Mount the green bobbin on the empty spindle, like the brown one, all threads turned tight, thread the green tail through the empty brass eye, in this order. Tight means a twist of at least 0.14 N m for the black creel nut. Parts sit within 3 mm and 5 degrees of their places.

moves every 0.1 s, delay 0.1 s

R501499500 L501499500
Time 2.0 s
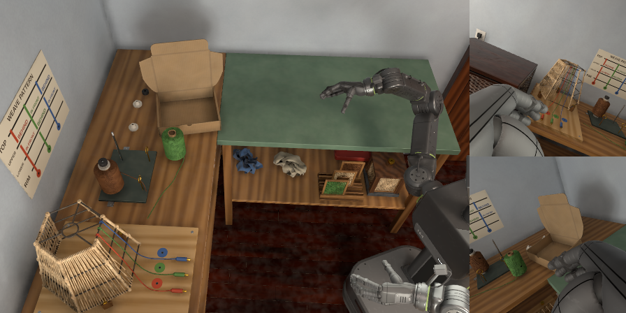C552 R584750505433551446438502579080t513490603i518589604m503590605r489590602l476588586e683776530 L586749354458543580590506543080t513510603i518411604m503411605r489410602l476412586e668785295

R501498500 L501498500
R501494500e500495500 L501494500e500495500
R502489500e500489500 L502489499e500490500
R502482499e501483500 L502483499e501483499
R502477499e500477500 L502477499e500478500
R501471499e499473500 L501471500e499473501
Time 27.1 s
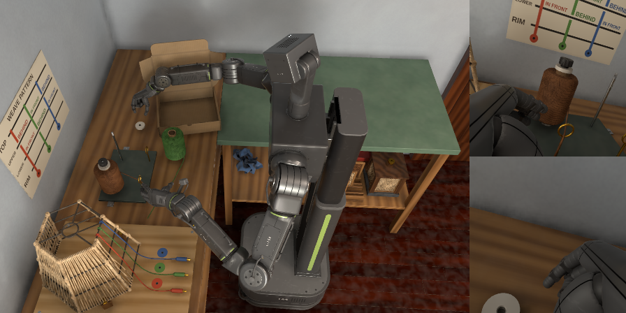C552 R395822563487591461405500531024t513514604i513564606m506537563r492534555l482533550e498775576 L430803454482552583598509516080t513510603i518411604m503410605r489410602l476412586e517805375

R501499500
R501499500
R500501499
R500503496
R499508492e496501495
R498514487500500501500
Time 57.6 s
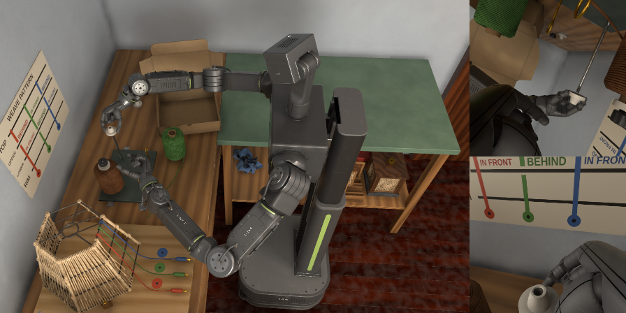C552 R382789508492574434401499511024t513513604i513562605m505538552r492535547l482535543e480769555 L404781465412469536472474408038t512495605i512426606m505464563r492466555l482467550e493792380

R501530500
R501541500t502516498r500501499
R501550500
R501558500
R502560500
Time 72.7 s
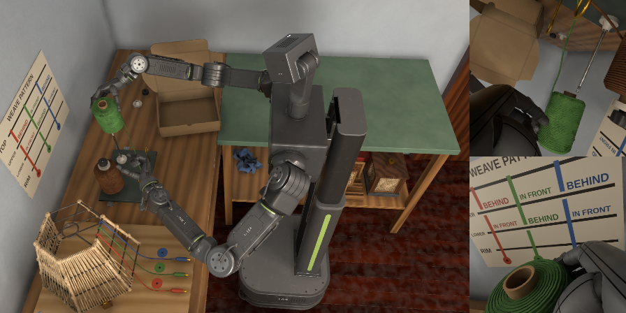C552 R382762511491556417401500511080t512489603i517587605m503583606r489581603l477581589e480764557 L404781465412469536472474408038t512495605i512426606m505464563r492466555l482467550e493792380

hold
hold
R501499499497500500500
R500500498494500499500
R499502496491500499500
R499504495490500499500
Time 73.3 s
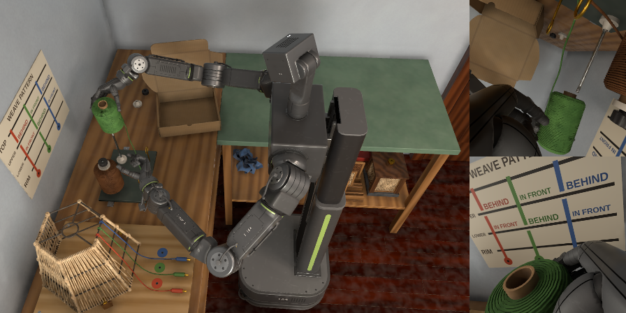C552 R382762510491553415401501511080t512489603i517587605m503583606r489581603l477581589e480765556 L404781465412469536472474408038t512495605i512426606m505464563r492466555l482467550e493792380

R500507496491500500500
R501510497494500500500
R501516498
R502522499498500500500
R502530500t502517503r500497500e503512498
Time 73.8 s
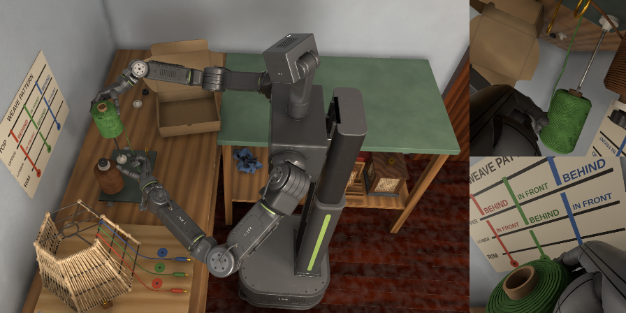C552 R381767509492544411401502510080t511489603i517587605m503583606r489581603l477581589e481770555 L404781465412469536472474408038t512495605i512426606m505464563r492466555l482467550e493792380

R502536500
R502542501
R502545500
R502548500r500496501
R502548500
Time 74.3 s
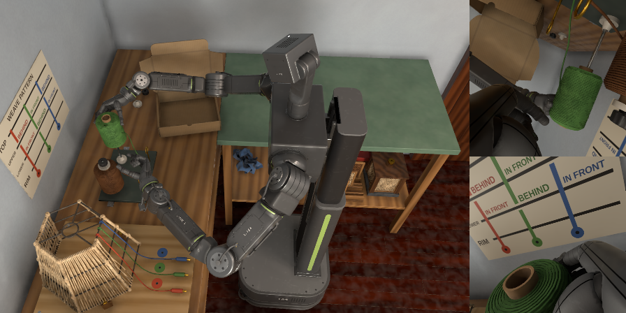C552 R381784509492543410401503510080t512489603i517587605m503583606r489581602l477581589e483777553 L404781465412469536472474408038t512495605i512426606m505464563r492466555l482467550e493792380

R502547500
R502543500
R502536500
R502528500
R502518500
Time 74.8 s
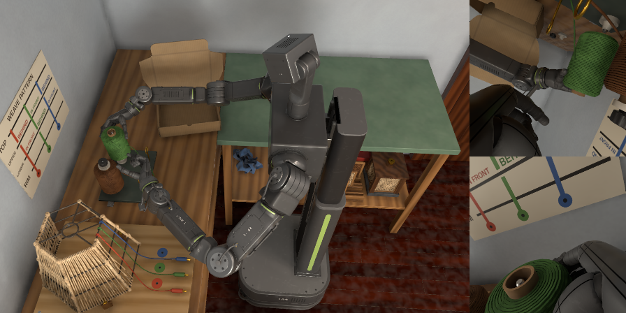C552 R381802509492543410401503510080t512489603i517587605m503583606r489581603l477581589e483782547 L404781465412469536472474408038t512495605i512426606m505464563r492466555l482467550e493792380

R502510500
R502504500
hold
hold
hold
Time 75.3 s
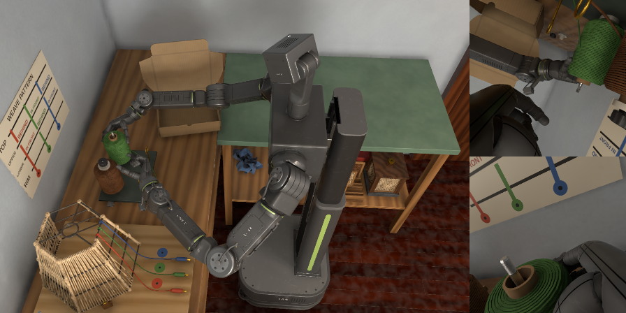C552 R381806509492543410401502510080t512489603i518587605m503583606r489581603l477581589e483783546 L404781465412469536472474408038t512495605i512426606m505464563r492466555l482467550e493792380

Rt500513503i499493502m500492501r500498500l500499501 L501498499501500499500t500498500i500501500
Rt500504501i500498501m500497500r500499500l500500501 L501496497503500497500t500493500i500506500
Rt500499500i500501500m500501500r500501500l500501500 L502494494507499493500t500499500i500499500
Rt500499500i500501500m500501500r500501500 L502491492510499490500t500495500i500504500m500500499r500500499
R502499501t500499500i500501499m500502500r500502500l500503499 L502489490513498487500t500499500i500501500m499500500r500500501
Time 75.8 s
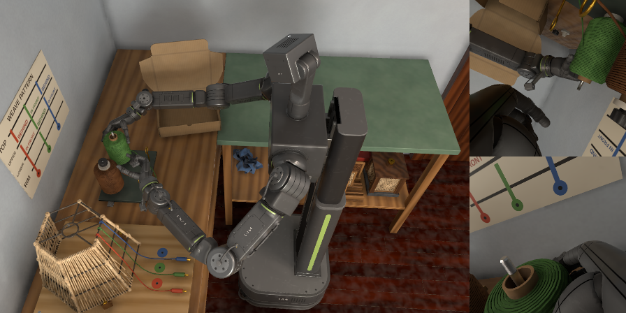C552 R381806509492543410401502510080t512485602i518589604m503584606r489582603l477581589e483783546 L404780463410473534471482406033t512492605i512428606m505464562r492466555l482467550e493791379

R502498504i500502499m500502500r500503500l500503498 L502487488515498484500t500497500i500507500r500500501
R503495509t500498499i500508496m500507499r500508499l500505497 L502486487516498483500t500496500i500504500r500500501
R504492515t501494496i500513492m500512495r500514495l500509494 L502485486517498482500i500504500
R504488523t502490493i500516489m500515492r500516493l499517488 L502485486517498482500i500504499m501500500r500500499
R505486530t499493494i500510492m500511493r501511494l499514490 L503485487517498482500t500492499i501510498m501500499r500500498l501500499
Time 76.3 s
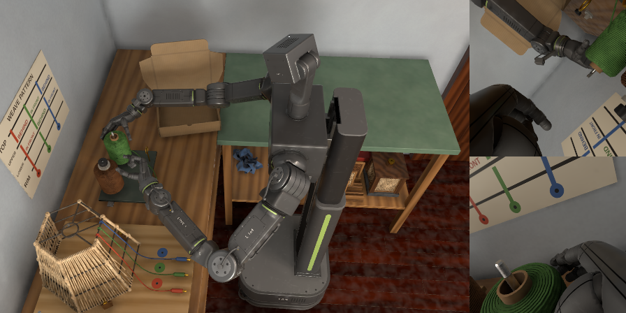C552 R382805513492543410401503511080t513478598i518599598m503597601r489596599l477590584e484782549 L404775458404489526473511404024t513487605i512435606m505464562r492466556l482467550e494787373

R505484533t499498498i500503498r501507496 L503486488517499483500t500499500i500502500m501500500r500500499l501500500
R506482533l499504496 L503487488517499483500i500498501l500500501
R507476528501501501500 L504488488517499483500m500500501r500500501
R509469521501503503500l500501499e511497525 L505488488517499483500i500498500
R512460510502505504500 L505488488517499483500
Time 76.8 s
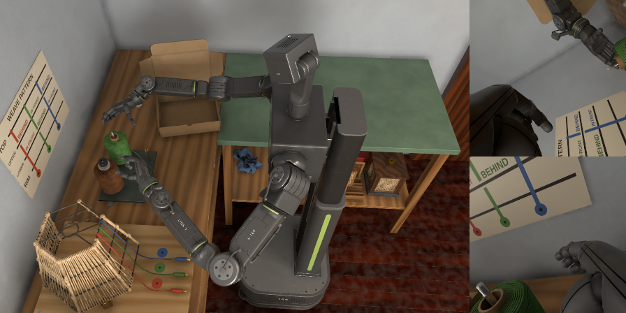C552 R384796526490544411401502512080t512476596i518602596m503603597r490603595l476598578e486780556 L405771453403507524481540410022t512485605i513437606m506464563r492466556l482468550e496784369

R515452499502506505500 L505487489517499483500
R517444490502507507500 L505488489517498483500
R518439484502507508500 L505488489518498483500
R518436481502508508500 L505489488518498483500
R519435480502508508500 L506490489518499484500
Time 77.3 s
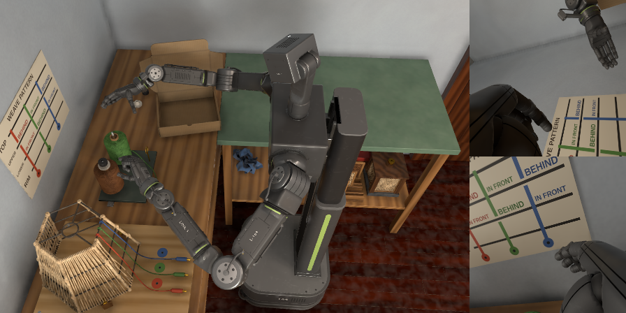C552 R389774523477546414403492522080t512476596i518602596m503603597r490603595l476599577e493778568 L407766448407525526496564423023t512485605i513436605m506464563r492466556l482468550e498781365

R519435479502509508500 L507491489518499484500
R519436479502509508500 L507491490518499484500
R517441481501509507500 L507490490518499484500
R515448483501508507500 L507490490518499483500
R512460487501506505500 L507491490518499483500e505493493
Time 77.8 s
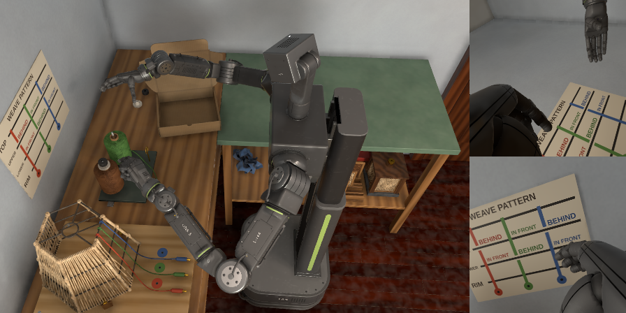C552 R396749515461545420408481534080t512476596i518602596m503603597r490603595l476599577e493773572 L410763444414539533514581443023t512485605i513436605m506464563r492466556l482468550e501779362

R509471491501504504500 L507491491518498484500e505494493
R506484495 L508492491518498484500e506496494
L508492491518498484500
L508492491518498484500
L509493491518497484500
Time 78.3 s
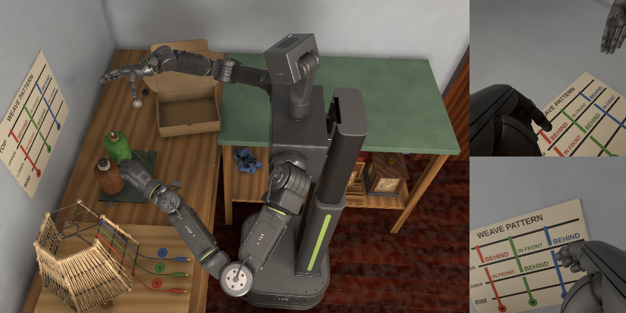C552 R398742513457545422410478537080t512476596i518602596m503603597r490603595l476599577e491771571 L412761441422547542533587463023t512485605i513436605m506464563r492466556l482468550e503777360

L509494491519497484500
L509494491518497485500
L508494492517498486500
L507494493515498488500
L506496494511498490500
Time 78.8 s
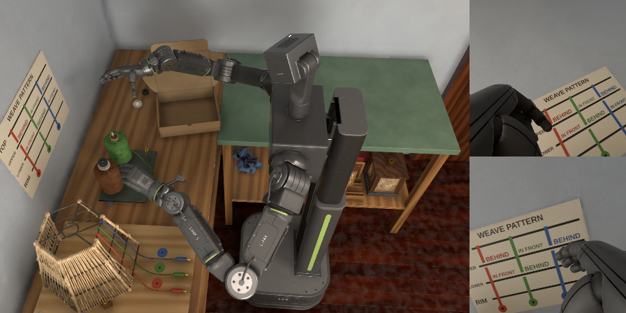C552 R398742513457545422410478537080t512476596i518602596m503603597r490603595l476599577e491771571 L416758437432551552553584487023t512485605i513436605m506464563r492466556l482468550e506778358

L504497496508499493500
L503498498
hold
hold
hold
B500501497
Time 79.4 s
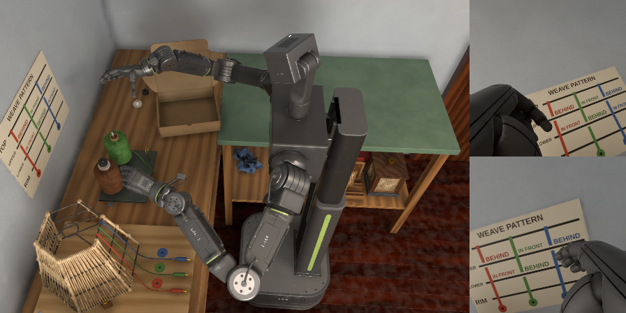C552 R397742513457545422410478537080t512476596i518602596m503603597r490603595l476599577e491771571 L417757436435552556560580496023t512485605i513436605m506464563r492466556l482468550e507778357

B501502488
B501504476
B502507463
B503510451
B504511440
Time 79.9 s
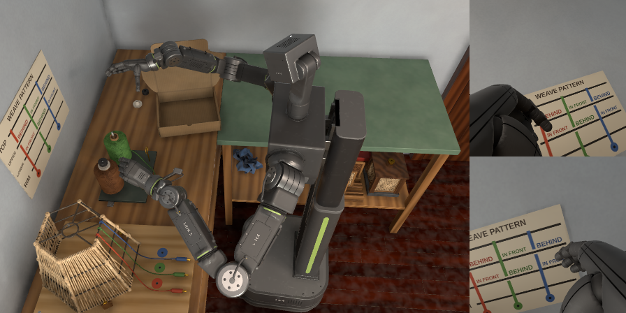C552 R402742527449545427414478546080t512476596i518602596m503603597r490603595l476599577e501771575 L413757448441552562559580489023t512485605i513436605m506464563r492466556l482468550e495778361

R501499499 B504512433
B505513427
B505514423
B505515421
B505515422
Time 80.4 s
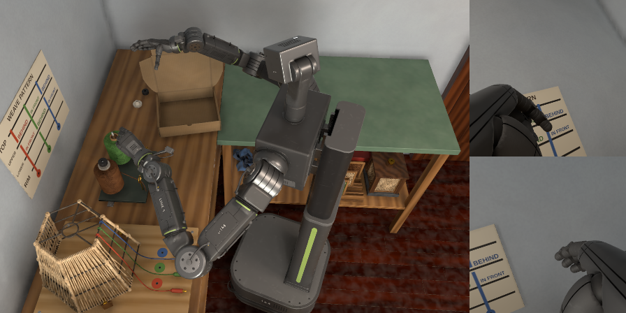C552 R419742560431545443429478567080t512476596i518602596m503603597r490603595l476599577e527771580 L409757481460552576554580474023t512485605i513436605m506464563r492466556l482468550e465778375

B505514425
B505512431
B504511438
B503510448
B502508459
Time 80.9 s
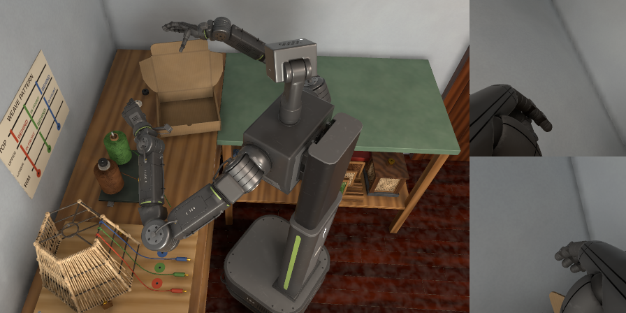C552 R441742586420545461447478582080t512476596i518602596m503603597r490603595l476599577e551771579 L413758512479552583546580462023t512485605i513436605m506464563r492466556l482468550e442778395

B502505471
B501503484
B501501492
B500501489
B501501477
